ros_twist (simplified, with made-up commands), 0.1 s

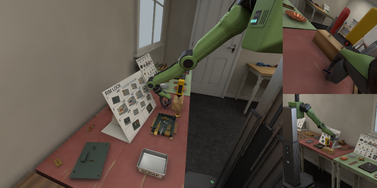R 350 -379 15, -5 0 -100, -98 -17 5, 5, tips 14 33 124, 15 62 126, 7 43 75, -10 40 66. Base. Camera 404 512 550, 13 -88 -45, -99 -16 3

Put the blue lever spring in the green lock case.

twist: {linear: {x: -0.005, y: -0.010, z: -0.001}, angular: {x: 0.06, y: -0.08, z: 0.09}}
gripper: {position: 0.007}
thumb: {thumb_x: 0.000, thumb_y: 0.000, thumb_z: 0.000}
index: {index_x: 0.000, index_y: 0.000, index_z: 0.000}
middle: {middle_x: 0.000, middle_y: 0.000, middle_z: 0.000}
ring: {ring_x: 0.000, ring_y: 0.000, ring_z: 0.000}
cmd_vel: {linear: {x: 0.000, y: 0.000}, angular: {z: 0.00}}
